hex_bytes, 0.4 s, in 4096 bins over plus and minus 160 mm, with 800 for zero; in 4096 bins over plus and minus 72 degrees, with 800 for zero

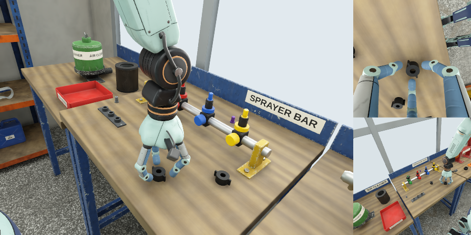R -12 368 390, 0 100 0, -98 0 22, 47, tips 0 -32 146, 28 16 146, -27 15 146. Base. Camera 395, 4 50 87, 100 -8 0

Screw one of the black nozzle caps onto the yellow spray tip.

7FC7FD85F7FD80080BB098007D281783F8268197B982B81E800800800
